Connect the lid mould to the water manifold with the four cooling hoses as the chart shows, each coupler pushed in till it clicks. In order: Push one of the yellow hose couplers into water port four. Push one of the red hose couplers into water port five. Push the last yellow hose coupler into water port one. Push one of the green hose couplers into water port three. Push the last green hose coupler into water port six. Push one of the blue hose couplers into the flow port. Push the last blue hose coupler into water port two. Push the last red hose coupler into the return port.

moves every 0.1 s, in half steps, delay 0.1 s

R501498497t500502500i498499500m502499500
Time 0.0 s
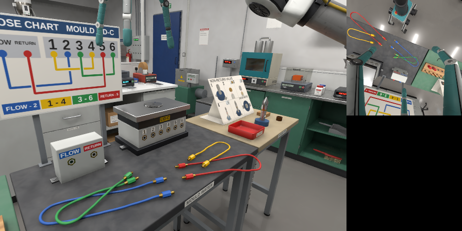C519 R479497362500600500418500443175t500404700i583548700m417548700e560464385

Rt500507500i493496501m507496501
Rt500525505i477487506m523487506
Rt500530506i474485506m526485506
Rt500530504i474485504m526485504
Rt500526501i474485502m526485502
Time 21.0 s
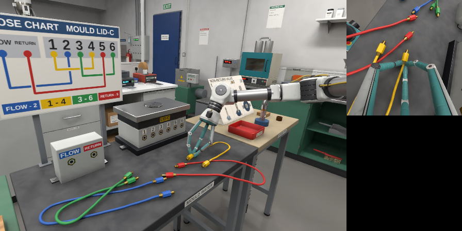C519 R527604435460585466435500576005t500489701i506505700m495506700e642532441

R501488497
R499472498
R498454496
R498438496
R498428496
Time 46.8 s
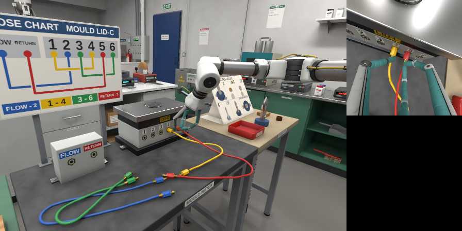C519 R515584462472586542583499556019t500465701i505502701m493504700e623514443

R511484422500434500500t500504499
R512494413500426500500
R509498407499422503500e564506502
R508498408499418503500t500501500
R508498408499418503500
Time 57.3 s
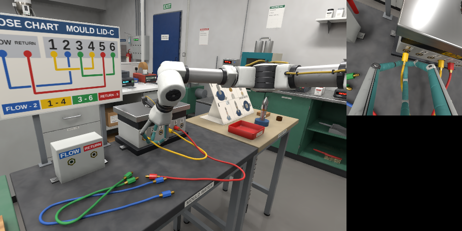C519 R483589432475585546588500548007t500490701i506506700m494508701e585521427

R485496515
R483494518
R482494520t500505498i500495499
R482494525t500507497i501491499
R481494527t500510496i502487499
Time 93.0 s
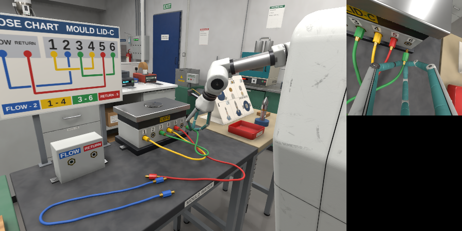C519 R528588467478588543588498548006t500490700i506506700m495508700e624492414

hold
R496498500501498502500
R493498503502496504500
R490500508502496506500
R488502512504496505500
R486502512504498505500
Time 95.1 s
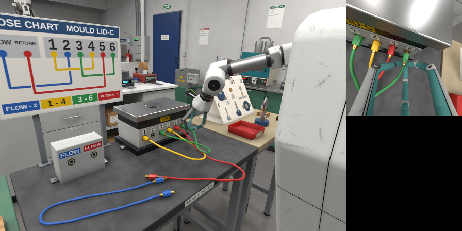C519 R523589472474586544586500551006t500490701i505507700m494508700e621493416

R483494518e484494504
R481492521t500504498i501494499e483496505
R480490525t500507497i503491499
R480490525i504488499
R484492519
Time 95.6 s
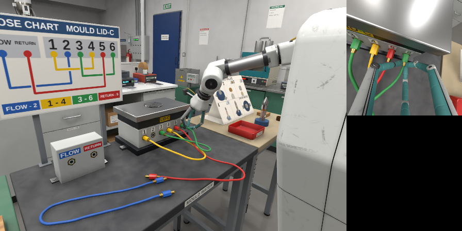C519 R522589474475587543586500551007t500490700i503508699m493508700e618493416

R484492519i503488500
R485494517t500507498
R488494514
R493496505
R499498498
R501498493
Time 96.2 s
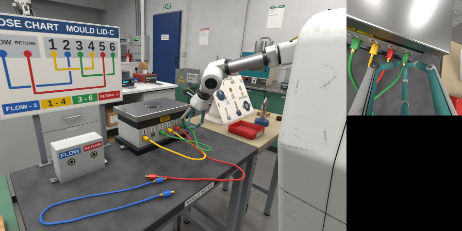C519 R522589474475587543586500551007t500489700i503507699m493508700e618493417

R504498490i503495500
R504498490i504492499
Ri504489498
Ri503487498
Ri501486498
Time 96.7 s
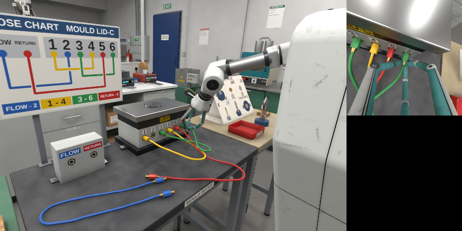C519 R523589473474586544586500551006t500489700i506506700m495507700e620493416

Ri499485498
hold
Rt500491500i499497500
Rt500495498i498495499
Rt500495498i498495499
R498498494500500500500t500491499i497494498m500498500
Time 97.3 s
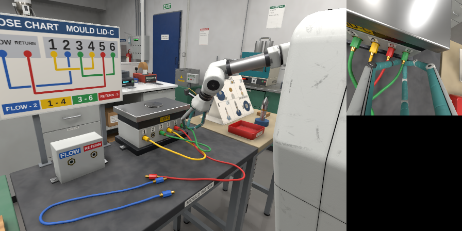C519 R523589473474586544586500551009t500482699i507504700m494505700e621493416

Rt500488501i496494497
Ri495494497
Rt500496501i495495496
Ri494495497
Ri494496497
hold
Ri494496498
Ri494496499
hold
Ri495497499
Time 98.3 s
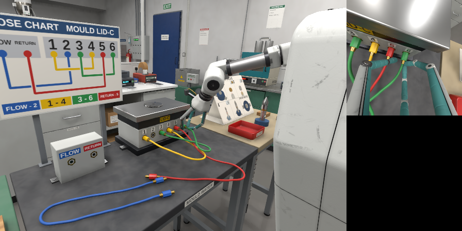C519 R523589473474586544586500551016t500470700i505503699m494504700e620493416

hold
R497494493i496496499
R499488492i497496498
R497478486500502500500
R492468475500508500500i498496497
R483462459500516500500i500496497
R473462440500528500500i501500499
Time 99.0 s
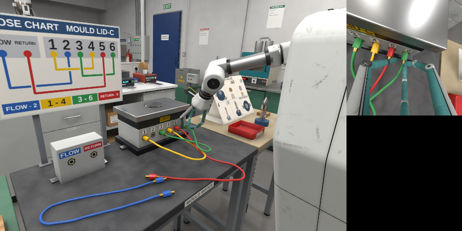C519 R523587472475586545587500549016t500470700i504501698m493506701e621492416

R463470420500540500500t500501500i502503502e442466511
R452478399500552500500
R442488386501562497500i501503502
R436494377501568497500
R434498376502570499500
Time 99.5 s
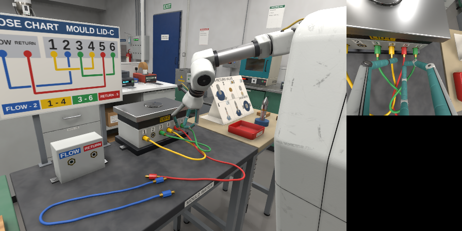C519 R516581456488586550598501522016t500471700i506502699m494504700e606485418

R435498375500570500500e337496498
R435498375500570500500e339502488
R436498377500570500500e342510479
R436498377500570500500e350522471
R436498377502570499500e360528465
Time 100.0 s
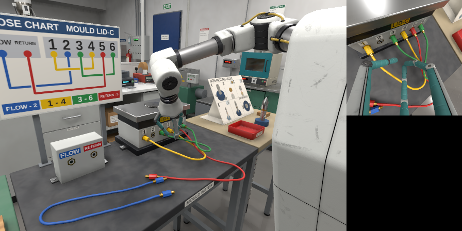C519 R504581430515586550596500471016t500471700i506503700m494504700e572484417

R436498377499570498500e368534459
R437498379499570498500e377536453
R438498381500568500500e387524447
R440500382502568499500e396514441
R444504391502564499500e408522445
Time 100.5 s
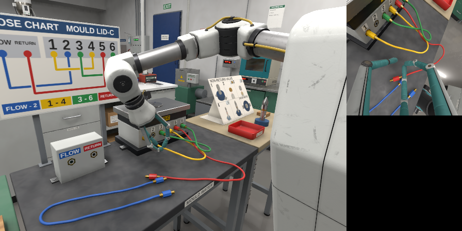C519 R493581403538585536569500428016t500471700i506503700m494504700e543490408

R449514402500558500500e426530453
R459528422500546500500e444546465
R469538441500534500500e458544472
R481548460500522500500
R491550478
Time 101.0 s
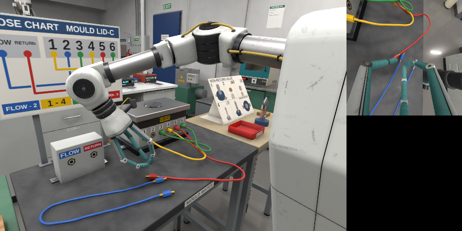C519 R484584384549585520538500408016t500471700i506503700m494504700e528496397

R498546490
R498534496
R499522498
hold
hold
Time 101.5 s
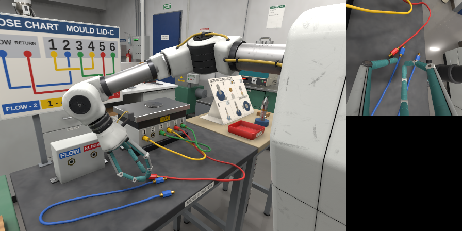C519 R482594380550585516531500405016t500471700i506503700m494504700e525502396

hold
hold
R501506497500502500500
R501516497
R502528499
R502534499
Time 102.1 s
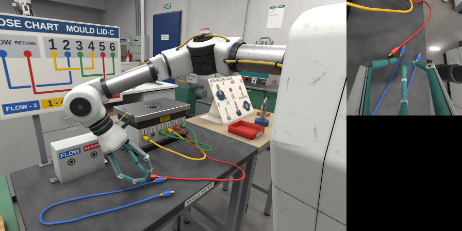C519 R483596380550585516531500405016t500471700i506503700m494504700e525503396

R499534498
R499532498
R503524497500498500500
R508516499500496500500
R520508501500490500500
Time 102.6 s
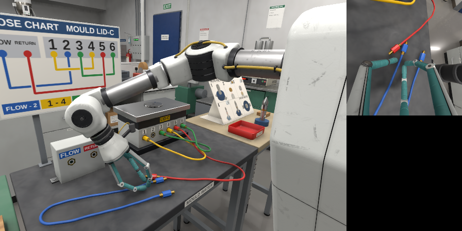C519 R483603380550585516531500405016t500471700i506503700m494504700e524507395

R530502500500484500500
R533498501500490500500
R530498500500502500500
R524498501502514499500
R517500499502518499500
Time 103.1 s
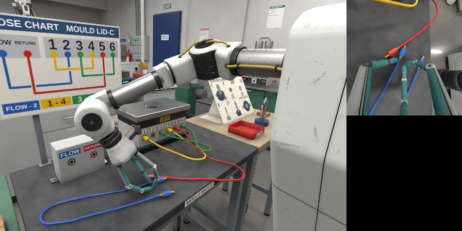C519 R488604381549585519537500407016t500471700i506503700m494503700e528506398

R510498498500514500500
R504498498
R501498497500504500500m499500500
hold
hold
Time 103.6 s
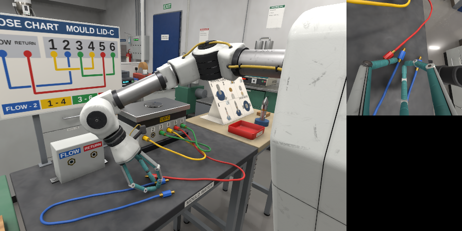C519 R490604381551585515528500404016t500471700i506503700m495503700e530507400

hold
Rt500507502m499501500
Rm500501500
Rt500509500
Rt500512499
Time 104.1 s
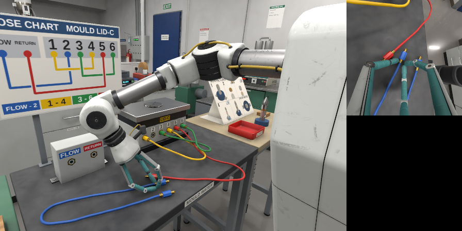C519 R491604381551585515528500404012t500476702i506503700m494503699e530507400

Rt500512498
Rt500512498
Rt500513497i499498499m500499500
Rt500513497i499495499
Rt500514496i498492498
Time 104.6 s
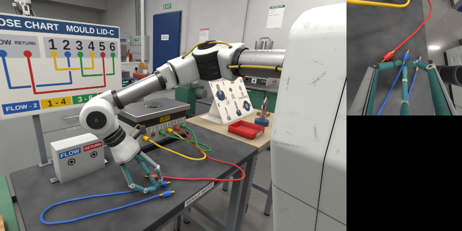C519 R490604381551585515528500404007t500488701i506506700m494506699e530507400

Rt500516494i498489497m500496500
Rt500517494i498486497
Ri497484496m500494500
hold
hold
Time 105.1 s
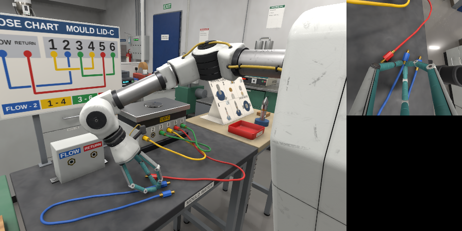C519 R490604381551585515528500404005t500489701i506506700m494507700e530507400

R499494498
R499486498
R499470498
R501454497t500508497i500496499m500497499
R501438497t500512496i499494500
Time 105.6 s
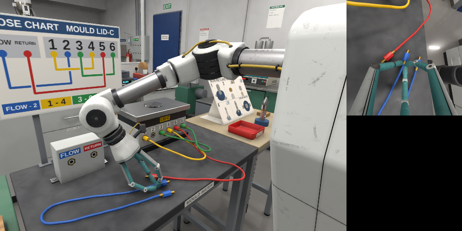C519 R490603381551585515528500404005t500489701i506506700m494506700e530506400

R501430497t500516494i499491499
R499434498t500517494i499488499m500496500
R498450496i499485498
R501470497t500517494i497484497
hold
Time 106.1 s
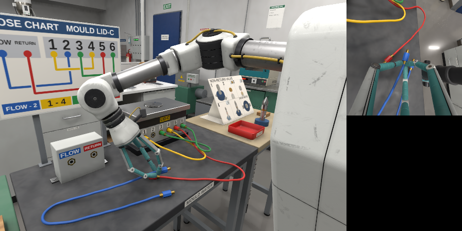C519 R490591381551585515528500404006t500490701i506506700m494507700e532498401

hold
hold
R497498499500494500500
R496498500500488500500
R493496503500476500500
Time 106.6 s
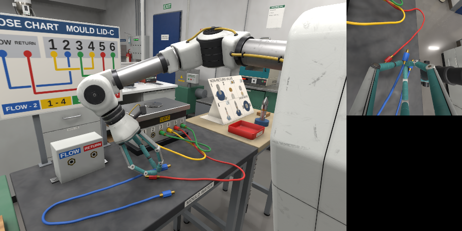C519 R490588381551585515529500404006t500490701i506506701m494507700e532497401

R492496506500466500500
R489494511500452500500
R490494513500442500500
R489492515500434500500
R487492516502430499500
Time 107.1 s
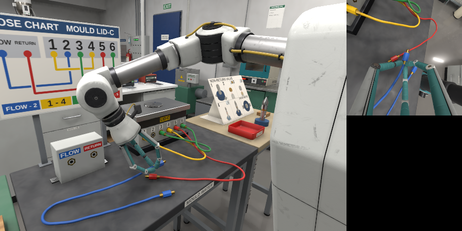C519 R488588385544585530557500418006t500490701i506506701m494507700e531494400

R488494518500428500500
R488494518500428500500
R489494520500428500500
R489492522501428502500
R489492522501428502500
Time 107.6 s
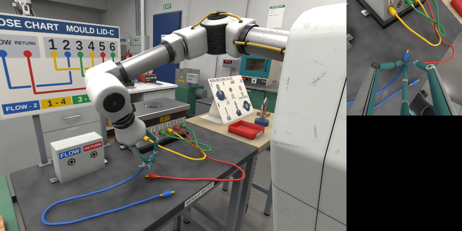C519 R484587390523585548591500458006t500490701i506506701m494507700e533488401

R489492522500430500500
R485494517500432500500e542470517
R479494511500434500500
R463494500500440500500
R449496486500446500500
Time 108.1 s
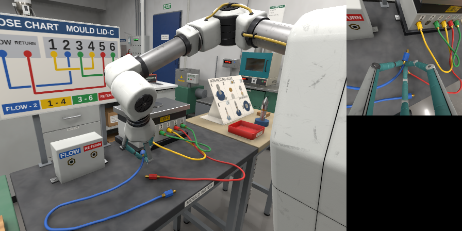C519 R479586395496585553600500507006t500490701i506506701m494507700e542481405

R427498470498454501500
R412500454497462499500
R399502444497468499500
R394502438497470499500
R392504437497472499500
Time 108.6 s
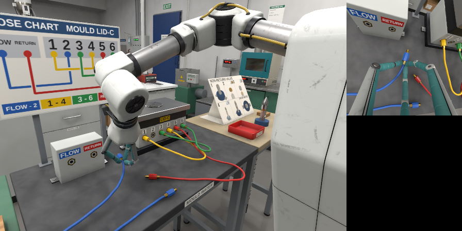C519 R461586387481586548593499537006t500490701i506506701m494507700e538482402

R393504440498474501500e439518456
R402504452498478501500e444520458
R416506463498480501500
R433506480500486500500
R449506491500490500500
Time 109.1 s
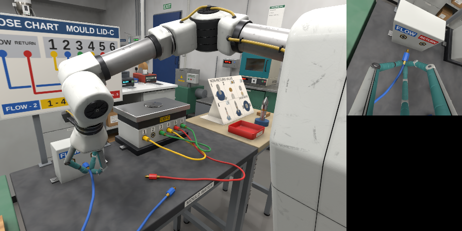C519 R440588377475587543585499552006t500490701i506506701m494507700e525486393

R467504499
R482502503
R493500503501498502500
R496498502
hold
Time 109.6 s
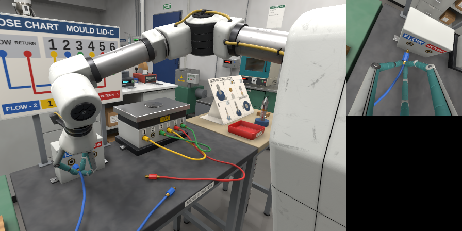C519 R434589377473587542584499555006t500490701i506506701m494507700e522489390

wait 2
R498498501
R495500504501498502500
R491500510
R488500514503498503500
R487500516503498503500
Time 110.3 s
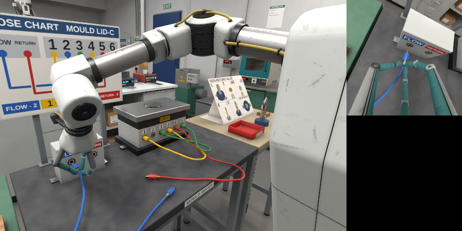C519 R434589377472586542583500556006t500490701i506506701m494507700e522489391

R488500514
R488498512
R489498509
R490498506
R492498506
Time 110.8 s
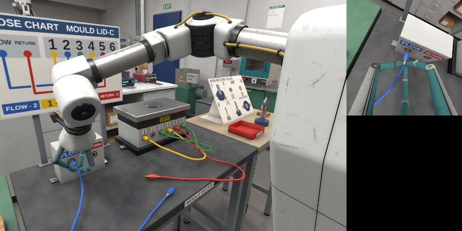C519 R431589381471585543582500557006t500490701i506506701m494507700e522490391

hold
Rt500505498i500496498
Rt500509497i501494498
Rt500513496i501491497
Rt500516494i501488497
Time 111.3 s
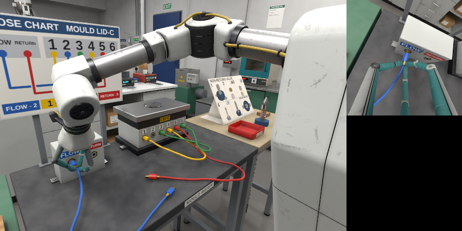C519 R430589382471586543582500557006t500489701i505507700m494507700e522490391

Rt500517494i500486497
R495498504t500517493i498485497
R492498508
R488498514
R484496519
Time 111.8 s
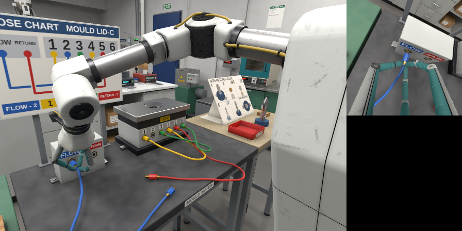C519 R430589382471586543582500557006t500491700i505507699m494508700e522491391

R484496519t500505499i500494501
R484494524t500508499i501490502
R483494527t500510498i501486501
R484494528t500513496i504488501
R484494528t500516495
